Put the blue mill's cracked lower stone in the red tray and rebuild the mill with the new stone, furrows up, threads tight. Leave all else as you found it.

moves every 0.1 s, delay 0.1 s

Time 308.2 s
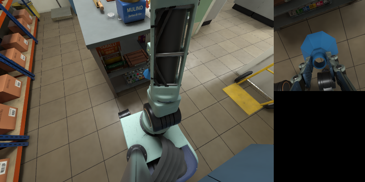C561 R526628375500600500593500537032e512501310 E480562

R500478500e500479499
R500475500e500478498
R500474500e501478497
R500477500e501479499
R500480500e500479500
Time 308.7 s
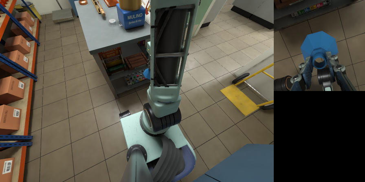C561 R526626375500600500593500537032e513501309 E480562

R500480500e500480501
R500478500e500479500
R500478500e500479499
R500480500e500480500
R500479500e500480500
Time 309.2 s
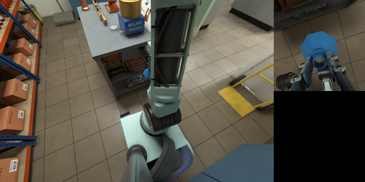C561 R526626375500600500593500537032e513501309 E480562

R500480500e500480500
R500481500e500480501
R501480500e500479501
R500479500e500479500
R500479500e500479500
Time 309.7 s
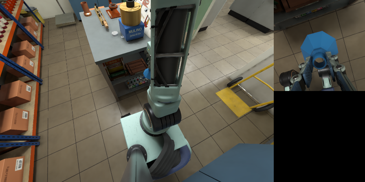C561 R526626375500600500593500537032e513501309 E480562

R500478500e500479499
R500479500e500479500
R500479500e500479500
R500480500e500479501
R500478500e500479500
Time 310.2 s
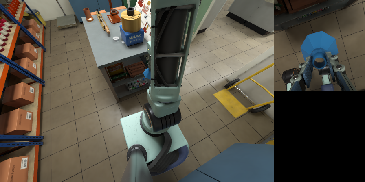C561 R526626375500600500593500537032e513501309 E480562

R500480500e500479500
R500483500e500480502
R500488500e499484504
R500493500e499490502
R500497500
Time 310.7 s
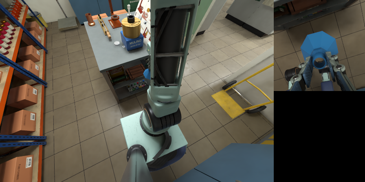C561 R526628375500600500593500537032e512501310 E480562

hold
hold
hold
R494492500
R487484500
R479473499500500499500
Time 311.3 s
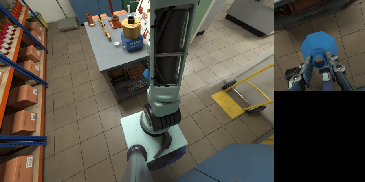C561 R525627375500600500593500537032e512501309 E480562

R473465499
R469463500
R467466503
R464474508
R461481513
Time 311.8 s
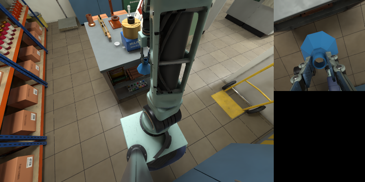C561 R511610375501600500593499536032e511497299 E480562

R459490518
R458496523
R456500525
R456501525
R456501525
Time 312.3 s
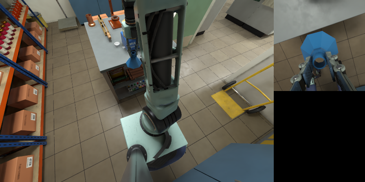C561 R488605385501600499593500537032e503501306 E480562

R456501526
R456502526
R457501525
R459501524
R462502522
